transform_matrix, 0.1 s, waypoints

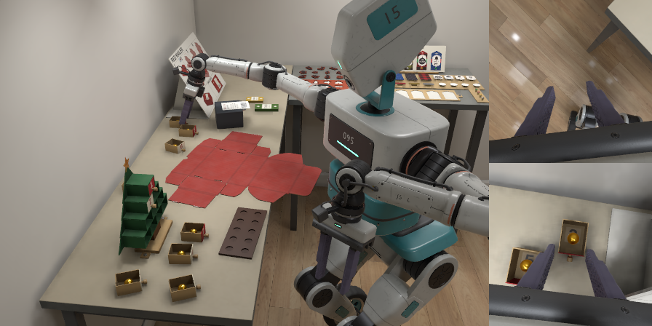R 382 -807 835, 29 -18 -94, -53 -85 0, 56. L 374 288 883, 16 6 -98, 35 -94 0, 57. Base. Camera 851 926 1649, -34 -79 -50, -91 41 -3
right matrix: 0.797 -0.529 0.290 0.382 -0.496 -0.849 -0.183 -0.807 0.343 0.001 -0.939 0.835; gripper: 0.056
left matrix: 0.923 0.350 0.162 0.374 0.344 -0.937 0.061 0.288 0.173 0.000 -0.985 0.883; gripper: 0.057
base: 0.000 0.000 0.000

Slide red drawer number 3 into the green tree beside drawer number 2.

right matrix: 0.800 -0.523 0.294 0.386 -0.491 -0.852 -0.180 -0.810 0.344 0.000 -0.939 0.820; gripper: 0.053
left matrix: 0.924 0.344 0.164 0.374 0.339 -0.939 0.058 0.288 0.174 0.002 -0.985 0.883
